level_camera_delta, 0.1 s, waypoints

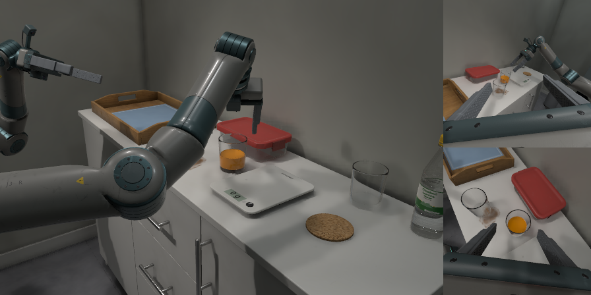R 32 326 937, 1 82 57, 100 0 -2, 102. L -379 216 1053, 94 15 -31, -24 -36 -90, 128. Camera 466, 0 38 93, 100 -1 0

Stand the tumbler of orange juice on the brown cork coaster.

R500508500500500500500 L500500500500500500500
